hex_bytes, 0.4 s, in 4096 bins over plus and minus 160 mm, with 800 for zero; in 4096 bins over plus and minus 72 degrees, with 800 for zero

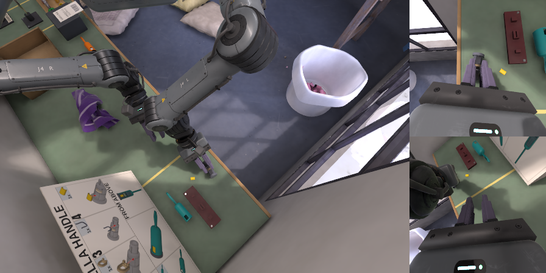R -165 671 258, 37 69 -62, -92 18 -35, 21. L -1 740 166, 45 75 -48, -84 18 -51, 15. Base. Camera 779, -1 94 35, 100 1 0

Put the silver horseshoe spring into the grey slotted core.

800800800800800800C637F8804819800800800C78800800800
